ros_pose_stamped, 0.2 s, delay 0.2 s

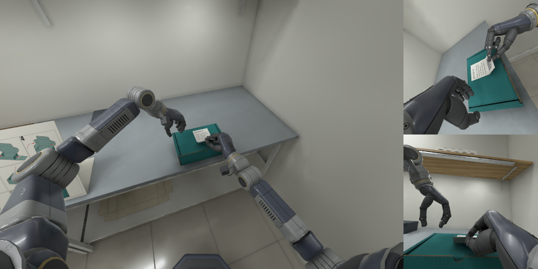R 571 -23 902, 55 70 -46, 70 -8 71, 0, tips 15 41 123, 17 49 125, 6 45 63, -10 43 56, -22 42 51. L 602 122 921, 1 10 -99, -63 77 7, 37, tips 15 -21 124, 21 -73 125, 4 -73 126, -13 -73 122, -28 -75 109. Base. Camera 115 1 1396, 71 0 -71, 1 -100 0
right_pose: {position: {x: 0.5712, y: -0.0226, z: 0.9015}, orientation: {x: 0.521, y: 0.677, z: 0.520, w: 0.006}}
right_gripper: {position: 0.0000}
right_thumb: {thumb_x: 0.0146, thumb_y: 0.0410, thumb_z: 0.1234}
right_index: {index_x: 0.0170, index_y: 0.0495, index_z: 0.1246}
right_middle: {middle_x: 0.0065, middle_y: 0.0452, middle_z: 0.0629}
right_ring: {ring_x: -0.0100, ring_y: 0.0431, ring_z: 0.0558}
right_little: {little_x: -0.0220, little_y: 0.0421, little_z: 0.0510}
left_pose: {position: {x: 0.6023, y: 0.1220, z: 0.9211}, orientation: {x: -0.334, y: 0.941, z: 0.045, w: 0.023}}
left_gripper: {position: 0.0367}
left_thumb: {thumb_x: 0.0153, thumb_y: -0.0210, thumb_z: 0.1243}
left_index: {index_x: 0.0208, index_y: -0.0728, index_z: 0.1250}
left_middle: {middle_x: 0.0038, middle_y: -0.0725, middle_z: 0.1256}
left_ring: {ring_x: -0.0128, ring_y: -0.0734, ring_z: 0.1221}
left_little: {little_x: -0.0280, little_y: -0.0754, little_z: 0.1093}
base: {forward: 0.0000, left: 0.0000, turn_left: 0.000}

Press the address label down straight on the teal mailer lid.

right_pose: {position: {x: 0.5712, y: -0.0224, z: 0.9016}, orientation: {x: 0.521, y: 0.678, z: 0.519, w: 0.006}}
right_thumb: {thumb_x: 0.0225, thumb_y: 0.0675, thumb_z: 0.1105}
right_index: {index_x: 0.0240, index_y: 0.0197, index_z: 0.1066}
right_middle: {middle_x: 0.0065, middle_y: 0.0445, middle_z: 0.0627}
right_ring: {ring_x: -0.0101, ring_y: 0.0433, ring_z: 0.0556}
right_little: {little_x: -0.0214, little_y: 0.0417, little_z: 0.0511}
left_pose: {position: {x: 0.6186, y: 0.0830, z: 0.9163}, orientation: {x: -0.334, y: 0.941, z: 0.045, w: 0.023}}
left_gripper: {position: 0.0371}
left_thumb: {thumb_x: 0.0154, thumb_y: -0.0207, thumb_z: 0.1243}
left_index: {index_x: 0.0208, index_y: -0.0729, index_z: 0.1250}
left_middle: {middle_x: 0.0038, middle_y: -0.0727, middle_z: 0.1256}
left_ring: {ring_x: -0.0128, ring_y: -0.0732, ring_z: 0.1220}
left_little: {little_x: -0.0279, little_y: -0.0762, little_z: 0.1093}
base: {forward: 0.0000, left: 0.0001, turn_left: 0.000}
